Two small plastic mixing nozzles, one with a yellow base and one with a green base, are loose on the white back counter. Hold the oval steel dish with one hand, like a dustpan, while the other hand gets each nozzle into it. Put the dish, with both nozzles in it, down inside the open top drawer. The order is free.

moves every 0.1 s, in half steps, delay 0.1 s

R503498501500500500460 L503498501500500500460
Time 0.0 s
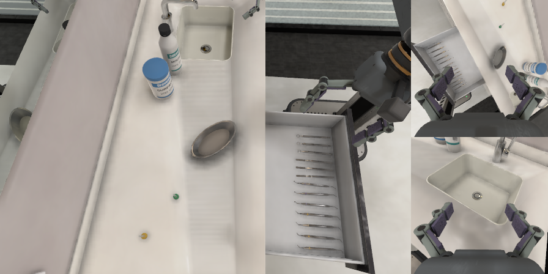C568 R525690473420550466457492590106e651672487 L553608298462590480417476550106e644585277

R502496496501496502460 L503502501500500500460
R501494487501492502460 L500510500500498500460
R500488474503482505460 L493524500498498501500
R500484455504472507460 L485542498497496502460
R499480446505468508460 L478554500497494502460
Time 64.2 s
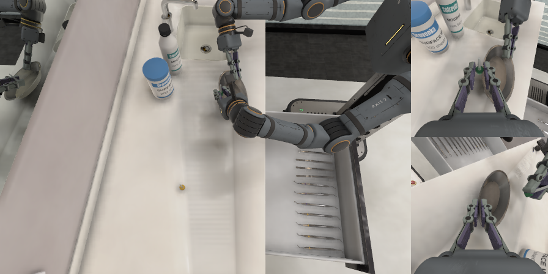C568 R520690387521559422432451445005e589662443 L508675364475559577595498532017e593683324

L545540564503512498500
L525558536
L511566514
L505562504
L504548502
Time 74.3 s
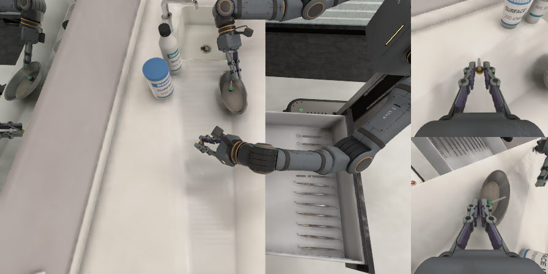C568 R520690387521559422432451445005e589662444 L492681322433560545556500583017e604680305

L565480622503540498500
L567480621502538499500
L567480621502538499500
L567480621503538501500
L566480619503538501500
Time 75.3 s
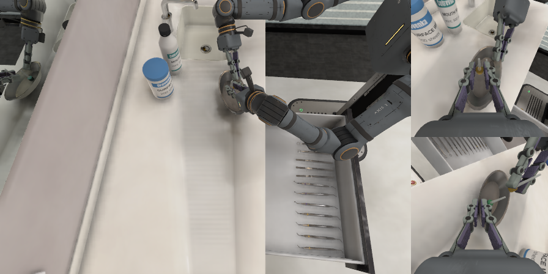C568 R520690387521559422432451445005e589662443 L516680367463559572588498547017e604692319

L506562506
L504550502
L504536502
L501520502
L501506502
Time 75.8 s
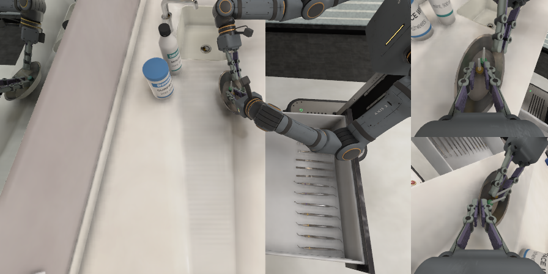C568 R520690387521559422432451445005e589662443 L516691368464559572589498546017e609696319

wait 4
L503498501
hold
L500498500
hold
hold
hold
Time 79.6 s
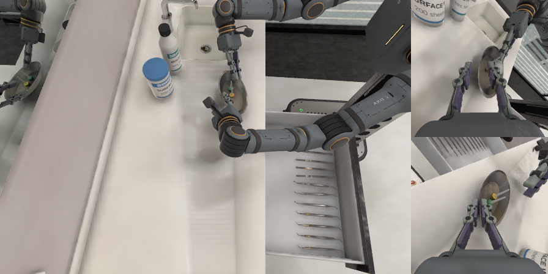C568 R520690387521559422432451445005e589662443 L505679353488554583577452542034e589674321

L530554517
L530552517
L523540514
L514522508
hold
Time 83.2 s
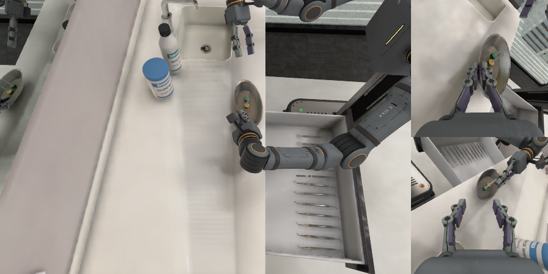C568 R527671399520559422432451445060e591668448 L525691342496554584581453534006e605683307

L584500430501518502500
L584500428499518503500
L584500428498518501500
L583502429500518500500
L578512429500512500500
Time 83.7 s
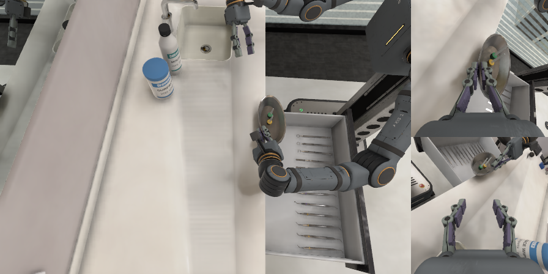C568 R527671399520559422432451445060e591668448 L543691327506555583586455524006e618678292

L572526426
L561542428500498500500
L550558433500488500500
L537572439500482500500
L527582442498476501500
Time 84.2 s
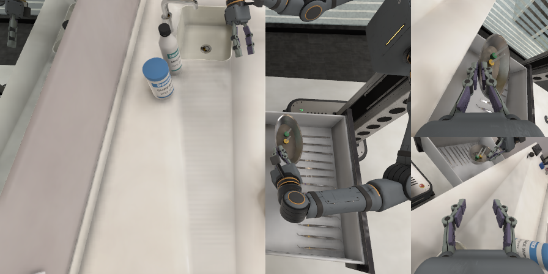C568 R527671399520559422432451445060e591668448 L555702311503554584585455526006e633667281

L522586446498474501500
L522586446497472499500
L522586446499472498500
L522584446499472498500
L520576454500476500500
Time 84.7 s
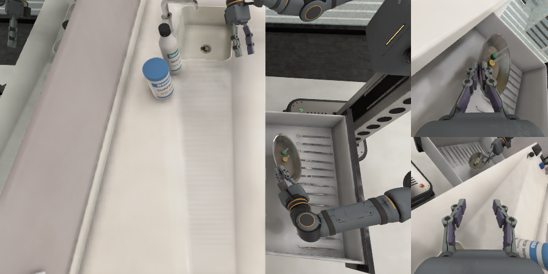C568 R527671399520559422432451445060e591668448 L559721299486554583578455543006e640664278

L515558464498480501500
L512538478498488501500
hold
hold
hold
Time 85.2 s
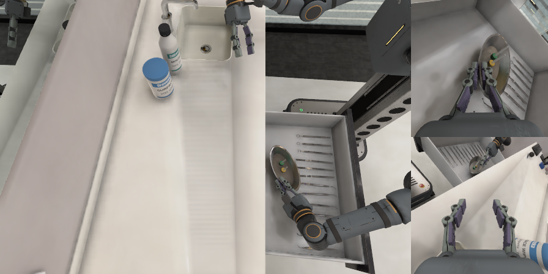C568 R526671399520559422432451445060e591668448 L561730294478555581574455551006e642667279

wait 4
L504494502
hold
hold
hold
L503508501501496497500
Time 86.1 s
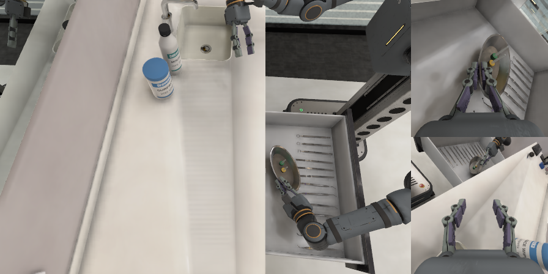C568 R527671399520559422432451445060e591668448 L561730294478555581574455551006e642667279

L503522498501494497500
L503536498499492498500
L502540499
L503538501
L503530501500498500500
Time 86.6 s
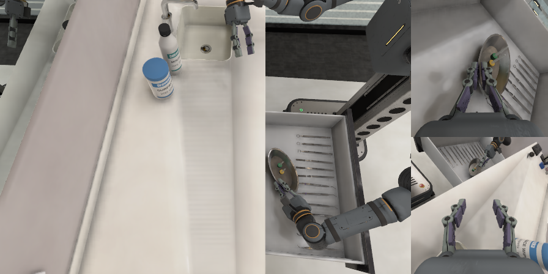C568 R527671399520559422432451445060e591668448 L561737293475555580571455553006e642674282

L504518502
L504506502500498500526
L504502502
hold
hold
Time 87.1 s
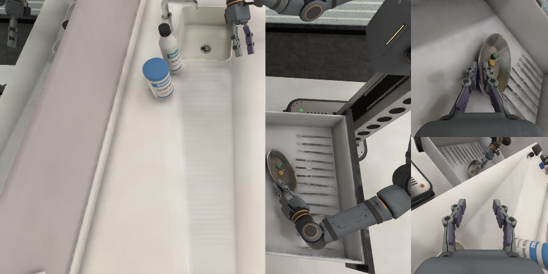C568 R527671399520559422432451445060e591668448 L561740293475555579571454554021e641676283

hold
hold
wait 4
L501498502
hold
hold
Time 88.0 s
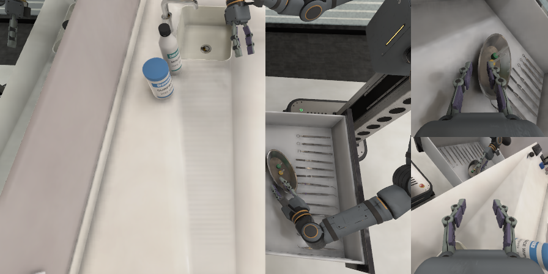C568 R527671399520559422432451445060e591668448 L561740293475555579571455554033e641676283

hold
L498484497
L492468491
L485448484
L480432480500502500500
L477412482500508500500
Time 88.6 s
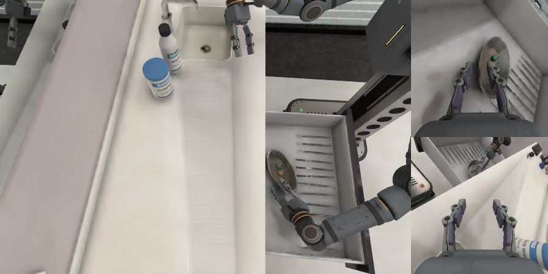C568 R527671399520559422432451445060e591668448 L559735291475555579571455554033e639673282

L476396484500512500527
L480382494500518500500
L483372499500520500500
L488368503500520500500
L493374504500516500500
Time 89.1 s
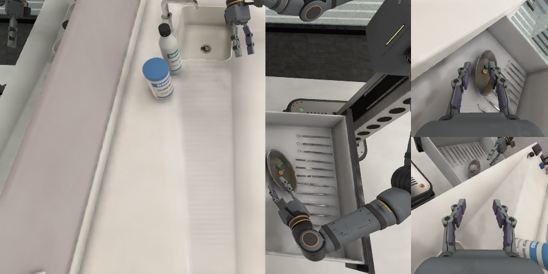C568 R526671399520559422432451445060e591668448 L553711288484556581576454546049e633666280

L498400504500512500500
L500430504
L502462503
L502482503
hold
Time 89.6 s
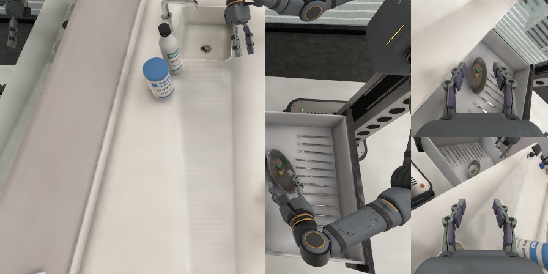C568 R527671399520559422432451445060e591668448 L552694289489556582579455541060e630662280

hold
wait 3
L505498504
L505498504500502500500
hold
hold
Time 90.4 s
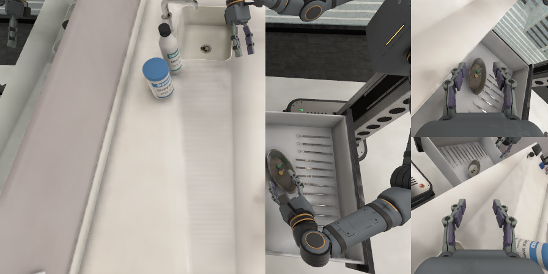C568 R527671399520559422432451445060e591668448 L552694289490556583579454540060e630662280

hold
hold
hold
hold
hold
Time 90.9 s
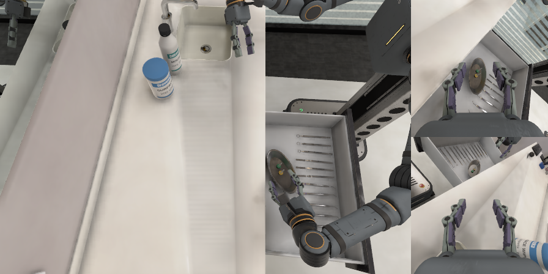C568 R527671399520559422432451445060e591668448 L552694289490556583579454540060e630662280

hold
hold
hold
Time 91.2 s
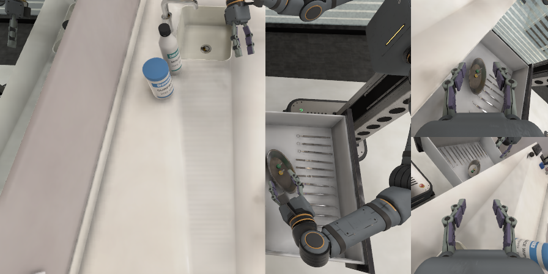C568 R526671399520559422432451445060e591668448 L552694289490556583579454540060e630662280

hold
hold
hold
hold
hold
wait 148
done
